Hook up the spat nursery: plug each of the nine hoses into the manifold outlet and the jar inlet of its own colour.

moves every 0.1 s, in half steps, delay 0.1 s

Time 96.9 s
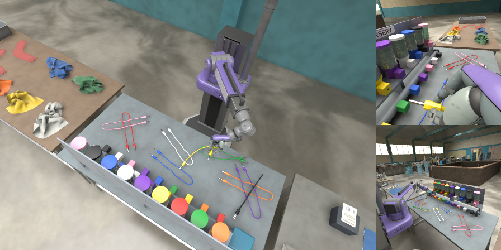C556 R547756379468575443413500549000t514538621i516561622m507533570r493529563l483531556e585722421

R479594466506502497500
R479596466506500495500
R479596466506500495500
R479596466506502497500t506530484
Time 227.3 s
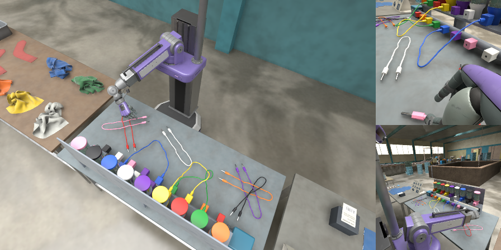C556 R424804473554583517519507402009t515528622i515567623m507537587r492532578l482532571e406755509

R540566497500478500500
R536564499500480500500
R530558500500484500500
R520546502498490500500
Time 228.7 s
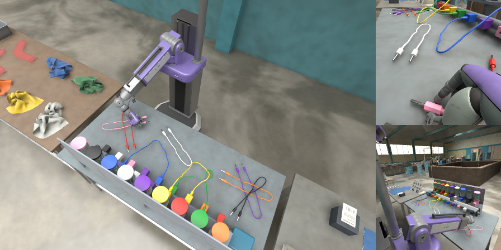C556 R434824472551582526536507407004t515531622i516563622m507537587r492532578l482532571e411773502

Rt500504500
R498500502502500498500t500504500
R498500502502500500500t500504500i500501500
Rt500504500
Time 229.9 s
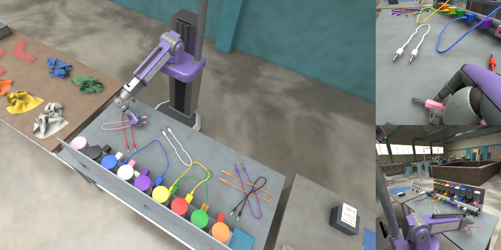C556 R434824473551582525536507407000t516538621i516563622m507534581r492530573l484531564e411773502

R500488500t501512495i502486496m500499496r500499496l501499496
R498468500t502515495i503484496m500499496r500499496
R496446500500504498500m500499496r500499496
R492422497502510496500m500499496r500499496l500501499
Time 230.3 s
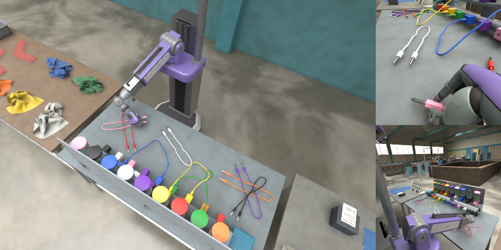C556 R434820472551582525535507407000t515538621i516563622m507532576r492529569l484530559e411771502

R486402495503518492500t502516494m500500496r500500496
R479384490503524488500t502519492i501484495l500501499
R473376486501530486500t503523490i502481494m500501497r500500497l500501499
R467372481501536484500t504526487i503477492
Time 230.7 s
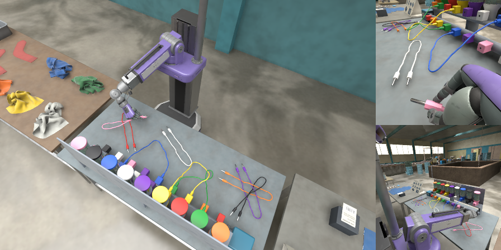C556 R431800471559578520523507403000t515537622i516562622m507532571r492528566l483531557e409757504

R466374477501540482500t505528485i505472489r500500497
R462374475499544482500t505531483i506469487
R458374472497550484500t506533480i507465484
R458376470497556486500
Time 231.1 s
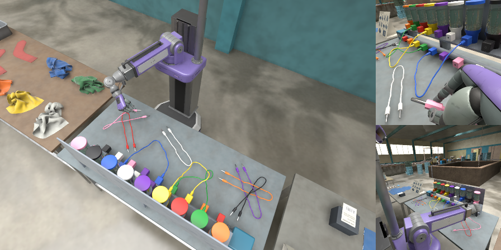C556 R424775465570571502496506400000t515538622i516562622m507533570r492528564l483531556e406740509

R458378468495560488500
R457378464496560496500
R455378460500560504500
R459378460505560512500
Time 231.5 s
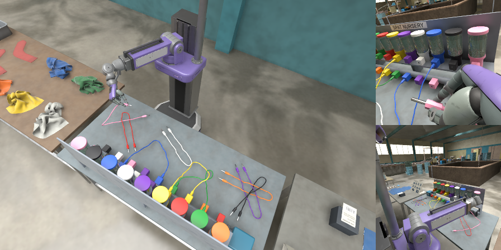C556 R415751458568568473459505409000t515539621i516562622m507533570r492528564l483531556e408722514

R465376463510562521500
R474372470510564521500
R484368481509566515500
R491364491501566506500
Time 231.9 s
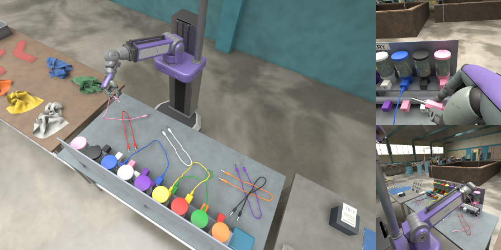C556 R408727450544577454425504434000t515539621i516562622m507533570r492528564l483531556e419700512

R494364500492566499500
R494364505480566496500
R493368509470566496500
R491372513462564497500
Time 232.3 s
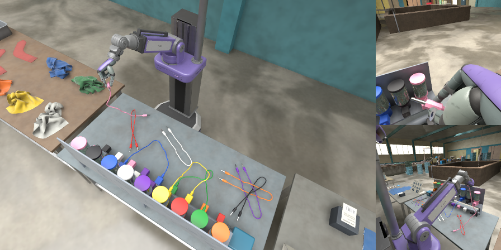C556 R406700450520573435404502473000t515539621i516562622m507533570r492528564l483531556e432680510

R487380517458558499500
R476386528460554501500
R464396541466550503500
R451402554473548506500
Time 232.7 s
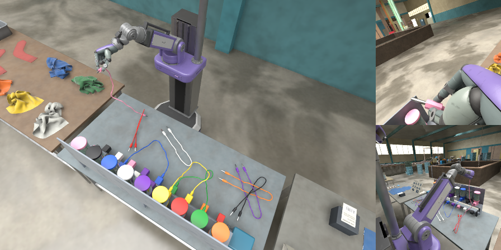C556 R401677453491554416401501511000t515539621i516562622m507533570r492528564l483531556e443669512

R438412565483542507500
R430420570490538505500
R432430569494534503500
R443442557496528504500
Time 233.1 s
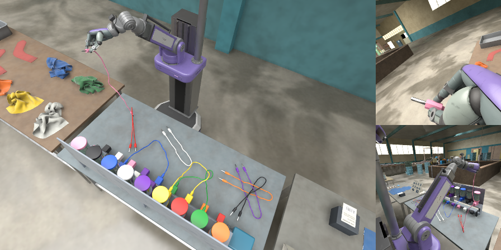C556 R389660466466544417407501538000t515539621i516562622m507533570r492528564l483531556e442659514

R458458541498520502500
R474476524500514502500
hold
hold
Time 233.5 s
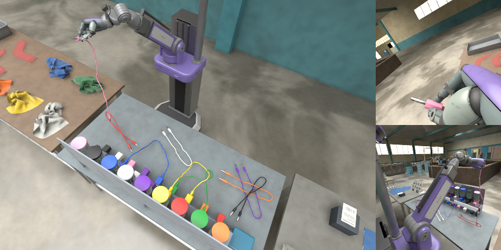C556 R381652473456543421413500549000t515539621i516562622m507533570r492528564l483531556e439652516

hold
R500498502
hold
hold
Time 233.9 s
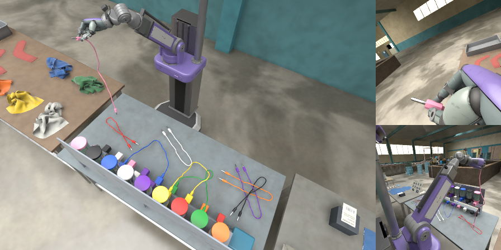C556 R381652474455542421413500549000t515539621i516562622m507533570r492528564l483531556e439652516

hold
hold
hold
hold
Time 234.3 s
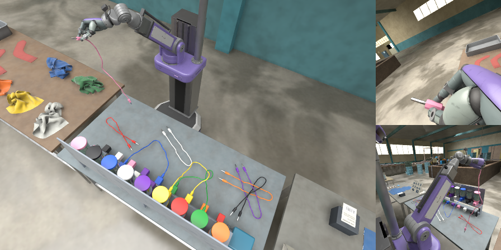C556 R381652474455542421413500550000t515539621i516562622m507533570r492528564l483531556e439652516

hold
hold
hold
hold
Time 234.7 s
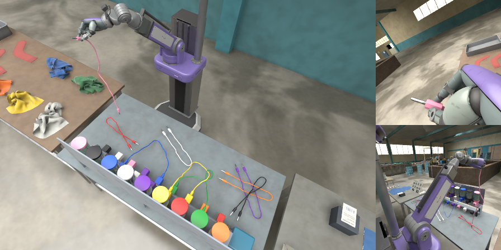C556 R381652474455542421413500549000t515539621i516562622m507533570r492528564l483531556e439652516

hold
hold
hold
hold
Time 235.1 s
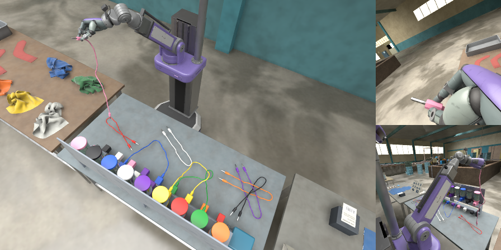C556 R381652473455542421413500549000t515539621i516562622m507533570r492528564l483531556e439652516

hold
hold
hold
hold
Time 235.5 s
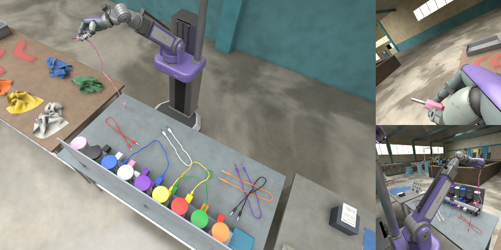C556 R381652474455542421413500549000t515539621i516562622m507533570r492528564l483531556e439652516

Rt507533481i507466485
hold
hold
hold
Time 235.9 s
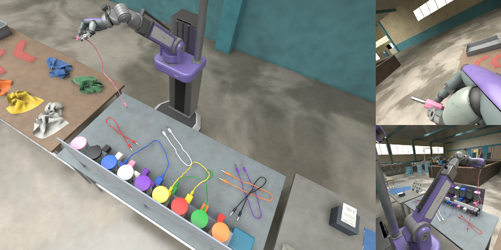C556 R381652474455542421413500549000t516539622i516562622m507533570r492528564l483531556e439652516

hold
hold
hold
hold
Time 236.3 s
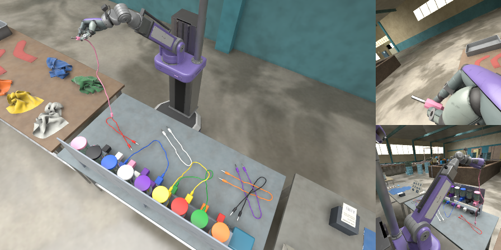C556 R381652474455542421413500549000t517539622i516562622m507533570r492528564l483531556e439652516

hold
hold
hold
hold
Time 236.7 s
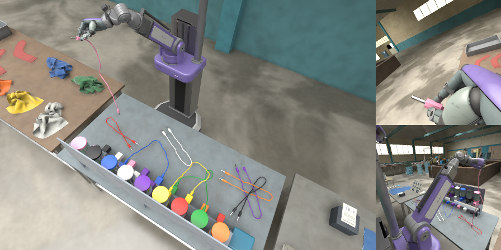C556 R381652473455542421413500549000t517539622i516562622m507533570r492528564l483531556e439652516

hold
hold
hold
hold
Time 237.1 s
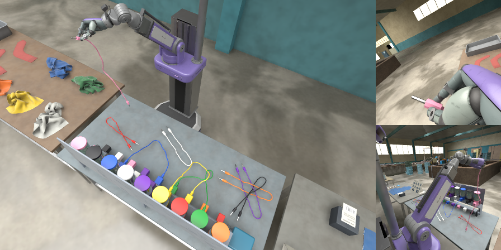C556 R381652474455542421413500549000t517539622i516562622m507533570r492528564l483531556e439652516

hold
Rt504533481
hold
hold
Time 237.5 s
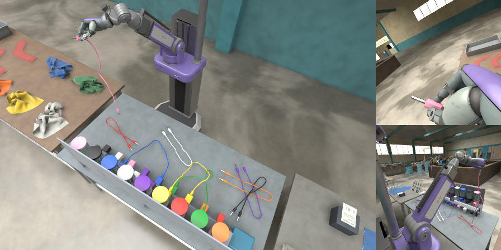C556 R381652474455542421413500549000t516539622i516562622m507533570r492528564l483531556e439652516

hold
hold
hold
hold
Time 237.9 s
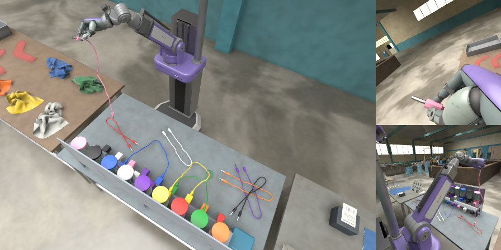C556 R381652473455542421413500549000t516539622i516562622m507533570r492528564l483531556e439652516

hold
hold
hold
hold
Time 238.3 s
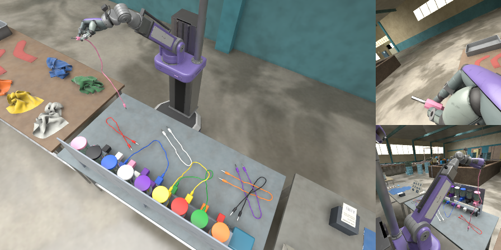C556 R381652473455542421413500549000t516539622i516562622m507533570r492528564l483531556e439652516

hold
hold
hold
R510500497498500500500
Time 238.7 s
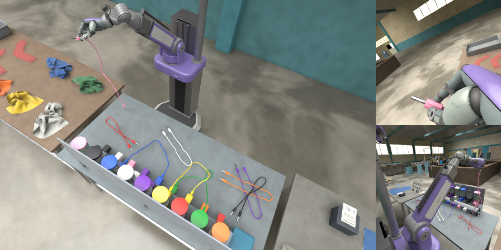C556 R381652474455542421413500549000t516539622i516562622m507533570r492528564l483531556e439652516

R527500492
R551502484498500502500
R574504476498500502500
R593504468496500502500
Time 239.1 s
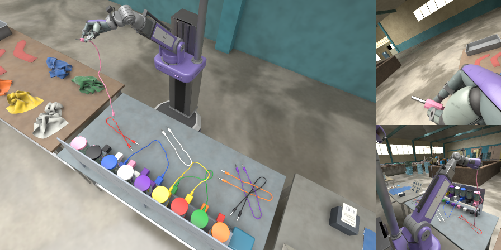C556 R388653471455541421413500550000t516539622i516562622m507533570r492528564l483531556e443653514

R603506462494498501500
R604508460494498501500
R604512458496498502500
R596524458496500502500
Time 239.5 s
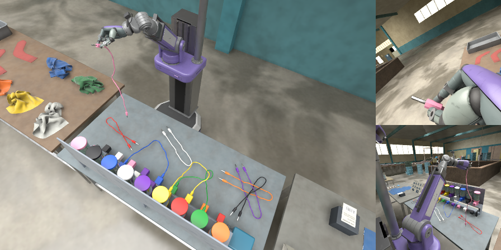C556 R408654463454538419413500550000t516539622i516562622m507533570r492528564l483531556e459655509

R586540457
R572560460
R561578461502498498500
R543590465506498497500
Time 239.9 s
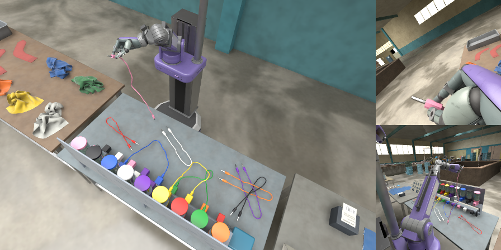C556 R425663454453536419413500550000t516539622i516562622m507533570r492528564l483531556e473663503

R523594470513498493500
R496596478517498489500
R477598484521498486500
R463598491525500484500
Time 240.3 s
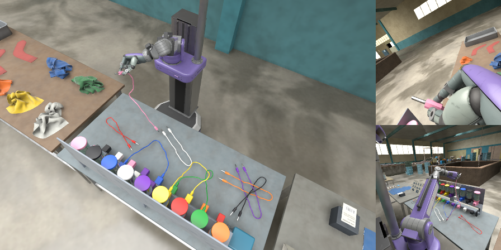C556 R428683448456545422413500549000t516539622i516562622m507533570r492528564l483531556e477675497

R456600496529500484500
R454600500529500484500
R454602502527500484500
R456602502523500486500
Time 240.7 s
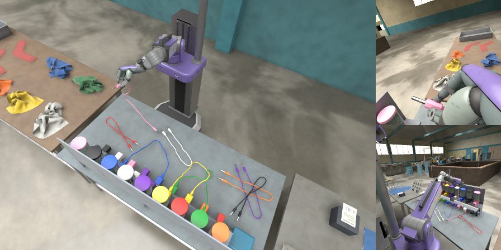C556 R420704447462563432413500549000t516539622i516562622m507533570r492528564l483531556e470685493

R458604501519500490500
R460606501517500491500t504532481i507465484
R462606501515500491500
R464606501513500491500
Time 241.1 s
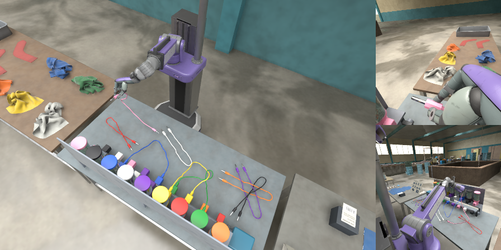C556 R412726447467573441413500549000t516539622i516562622m507533570r492528564l483531556e461697490

R466606497513500493500
R465602489510500495500
R464600477508500495500
R463594463506500497500
